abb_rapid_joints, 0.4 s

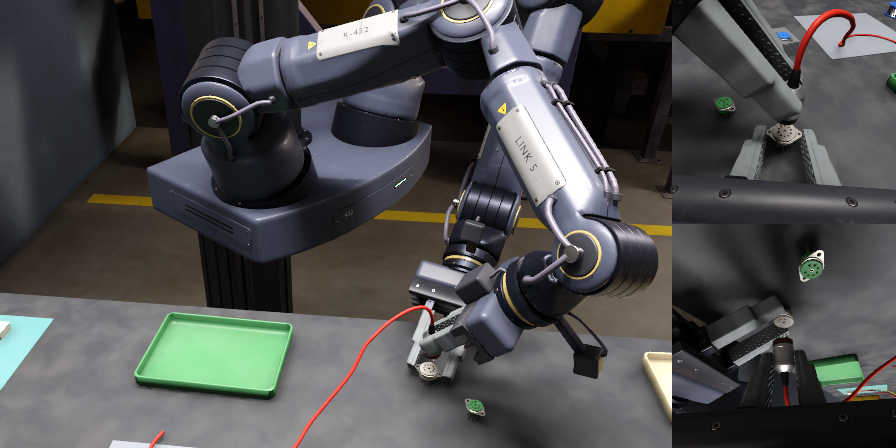R joints -28 80 -73 71 33 98 140, 444 -249 922, -66 -6 -75, 15 -99 -6, 20. L joints -20 75 12 96 129 26 -5, 436 -239 867, 19 -85 -50, -98 -22 1, 33. Torso joints 563. Camera 701 -742 1405, -54 66 -52, 77 64 0
T_ROB_R: MoveAbsJ [-27.7,79.9,-72.8,70.8,32.7,98.5,139.6], vmax, fine, tool0;
T_ROB_R: g_MoveTo 19.6;
T_ROB_L: MoveAbsJ [-20.4,74.7,11.7,95.7,128.6,25.9,-5.5], vmax, fine, tool0;
T_ROB_L: g_MoveTo 33.4;
Set_torso [562.8];

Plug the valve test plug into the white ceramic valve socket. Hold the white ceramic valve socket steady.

T_ROB_R: MoveAbsJ [-25.5,82.7,-72.8,66.8,32.8,102.3,145.0], vmax, fine, tool0;
T_ROB_R: g_MoveTo 0.0;
T_ROB_L: MoveAbsJ [-20.4,74.8,11.7,95.6,128.6,25.8,-5.4], vmax, fine, tool0;
T_ROB_L: g_MoveTo 23.5;
